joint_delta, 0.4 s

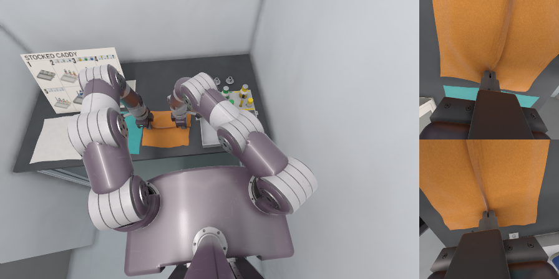R joints -34 83 -5 71 1 31 -54, 466 86 13, -1 0 -100, 100 -5 -1, 2. L joints 10 63 24 74 -1 20 -103, 481 267 13, 0 0 -100, -100 6 0, 2. Torso joints 809. Base. Head -6 66. Camera 1 -5 861, 40 -4 -91, -10 -100 0

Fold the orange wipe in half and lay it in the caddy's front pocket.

R500476503521501501499498 L499472505522501501501499 B500500500
